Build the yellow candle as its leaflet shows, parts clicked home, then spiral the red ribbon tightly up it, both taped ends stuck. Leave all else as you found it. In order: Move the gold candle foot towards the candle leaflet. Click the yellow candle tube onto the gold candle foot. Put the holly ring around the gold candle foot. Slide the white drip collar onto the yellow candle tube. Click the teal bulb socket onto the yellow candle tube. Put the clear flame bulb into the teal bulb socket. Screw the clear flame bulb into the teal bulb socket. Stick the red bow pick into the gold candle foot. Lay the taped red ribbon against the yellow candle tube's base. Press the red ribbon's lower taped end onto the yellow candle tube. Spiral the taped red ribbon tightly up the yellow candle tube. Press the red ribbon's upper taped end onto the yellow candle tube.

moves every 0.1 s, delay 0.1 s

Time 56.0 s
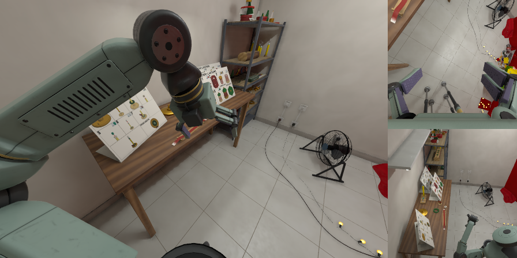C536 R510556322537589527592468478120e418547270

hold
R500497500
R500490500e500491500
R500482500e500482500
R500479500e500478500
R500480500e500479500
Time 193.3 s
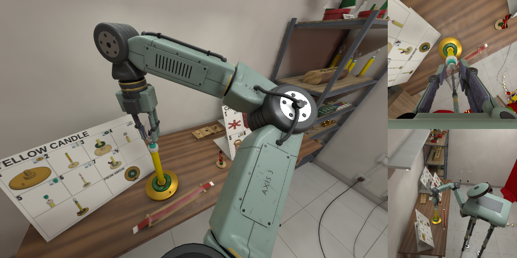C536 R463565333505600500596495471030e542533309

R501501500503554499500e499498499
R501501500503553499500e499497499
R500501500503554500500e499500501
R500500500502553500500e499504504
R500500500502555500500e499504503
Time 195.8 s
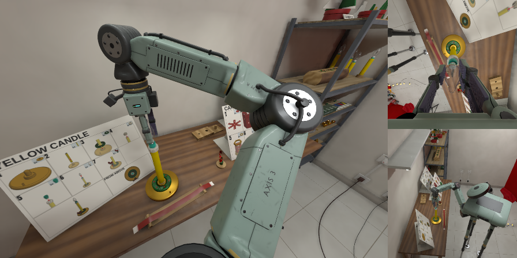C536 R463565333503600498482502598030e543532307

hold
hold
hold
hold
hold
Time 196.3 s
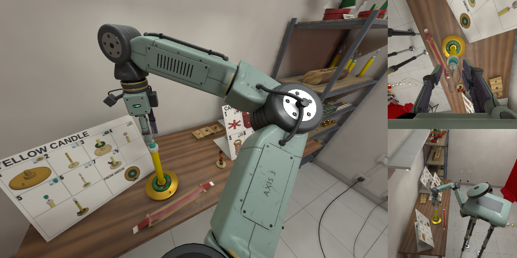C536 R463565333503600499482502598045e543532307

R500500500500496500500
R500500500499478500500
R500500501498457501500
R501501501497448501500
R500501500497446500500e493522518
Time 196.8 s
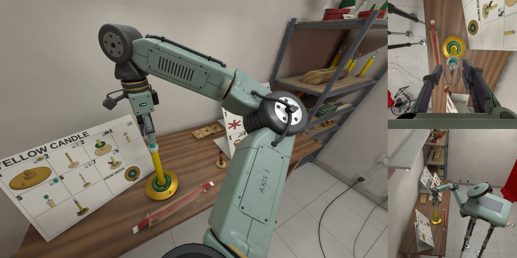C536 R463565333503600498435504576045e542541314

R500500500498446500500e495509508
R500500500498447500500e497500501
R500500500497446500500e499498499
R500500500497446501500e499497499
R500500500497447501500e500497499
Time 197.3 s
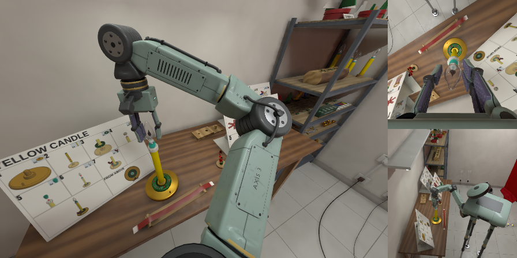C536 R463565333505600497401504485045e540542316

R500500500497446501500e499497499
R500500500498446500500e499497499
R500500500498446501500e499497499
R500500499497446501500e500498499
R500500500497446501500e500499499
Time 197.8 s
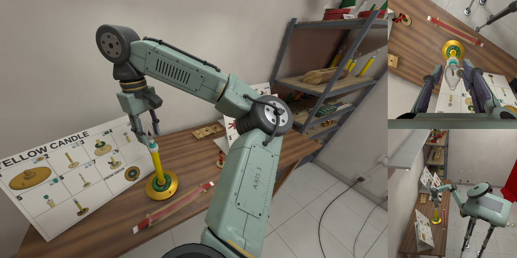C536 R463565333506600497461500408045e540541316

R500500500498446501500e500500500
R500500500498446501500e500500500
R500500500498447500500e500500500
R500500500498446500500e500500500
R500500500497446501500e501501500
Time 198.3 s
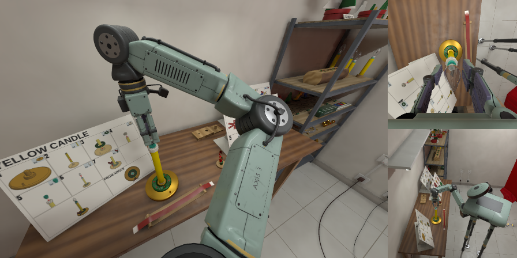C536 R463565333507600500558496418045e540541316

R500500500497447501500e501501500
R500500501497446501500e501502501
R500500500498446501500e501502501
R500500500498446501500e501503501
R500500500497445500500e501502500
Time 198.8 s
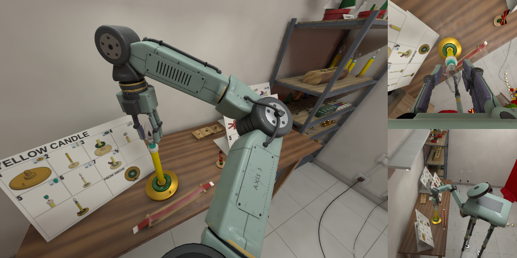C536 R463565333505600501600495506045e540543316

R500500500497446500500e500501500
R500500500497446501500e501503501
R500500500497446501500e501503501
R500500500498450501500e501501500
R500500500499468501500
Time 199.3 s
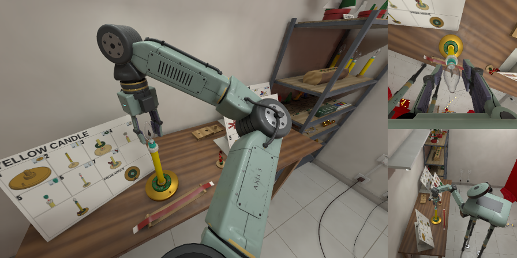C536 R463565333504600500550498587045e541543316

R500500500499489500500
hold
hold
R500500500501501500484
hold
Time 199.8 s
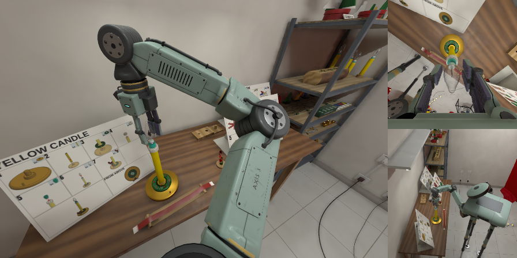C536 R463565333504600500541499591043e540544317

R500500500500500500500
hold
hold
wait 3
R500500500500504500500e502496497
R500500500501522500500e505486489
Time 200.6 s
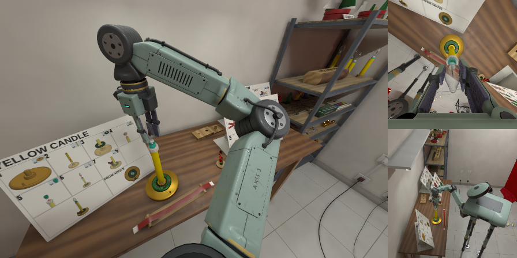C536 R463565333504600500542499591030e541544316

R500500500502542500500e507477482
R500500500503552500500e506472478
R500500500503553500500e503480484
R500500500503553499500e500489492
R500500500503554500500e499495497
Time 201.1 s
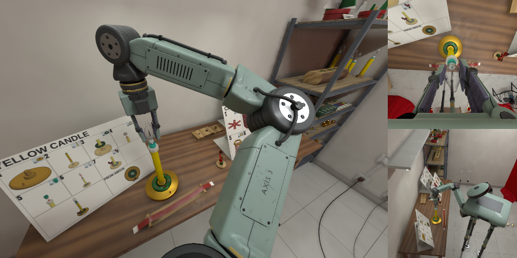C536 R463565333504600501595496531030e543533308

R501500500503553500500e499499500
R501500500503554500500e498503504
R500500500502553499500e497503504
R500500500502554499500e498499500
R500500500503554499500e499497498
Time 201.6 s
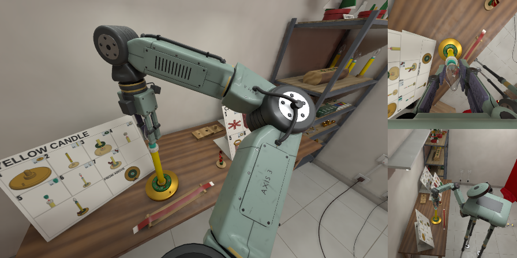C536 R463565333506600500577496436030e542533309

R500500500503554500500e499499500
R500500500503553500500e500501501
R501500500503553500500e500499500
R500501500503554499500e500498499
R500501500503554499500e500500500
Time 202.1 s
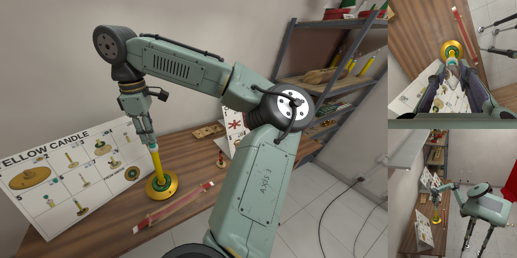C536 R463565333507600499486500401030e541532308

R500500500503555500500e500505503
R500500500503555500500e501505503
R500500500503554500500e501500500
R500500500503553499500e501498498
R501500500502554499500e501500499
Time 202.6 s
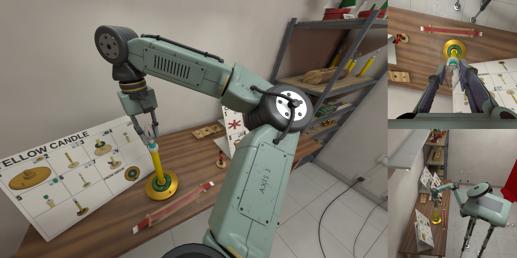C536 R463566333506600498409505459030e542533309

R500501500502554500500e502501500
R500501500503555500500e503499498
R500501500503554499500e502502500
R500500500503553499500e501503501
R500500500503553500500e502503501
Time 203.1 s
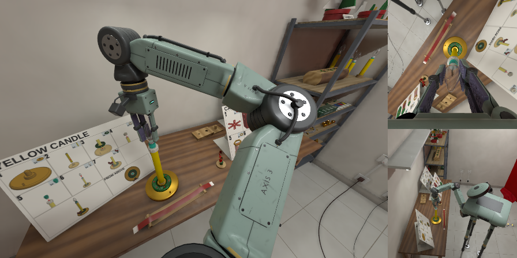C536 R463566333505600497417505556030e542533309

R500500500503554500500
R500500500502550500500e503487488
R500500500502531500500
R500500501501511500500
hold
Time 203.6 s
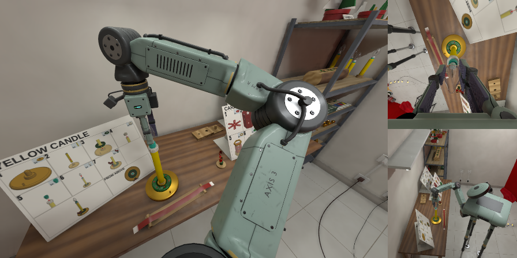C536 R463566333504600499481502598030e543530305

R500500500500500500500
hold
R501500500500500500515
hold
R500500500
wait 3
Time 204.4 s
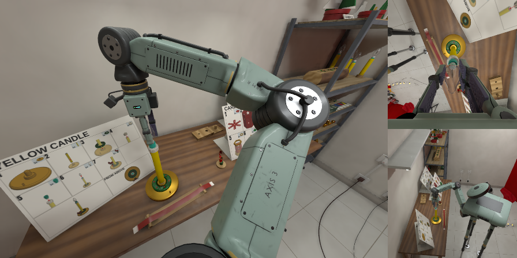C536 R463566333504600498482502598033e543530305

hold
hold
R500500500500496500500
R500500500499477501500
R501500500498458501500
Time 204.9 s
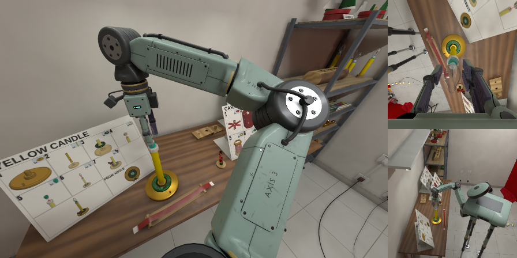C536 R463566333504600499475502597045e543532307

R500500500497449501500
R500500500497447500500
R500501500497445500500e492519515
R500501500497447501500e496504504
R500500500497446501500e498498500
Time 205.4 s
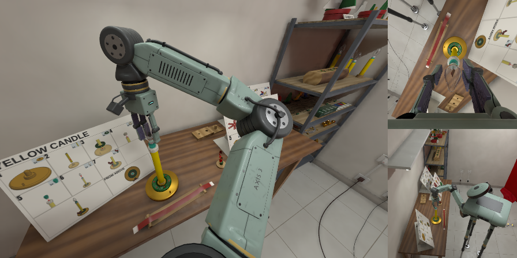C536 R463566333504600497406505533045e540543316

R500500500498447501500e499496499
R500500500498447500500e499496499
R500500500497446500500e498496499
R500500500497445501500e499497499
R500500500497447501500e500498499
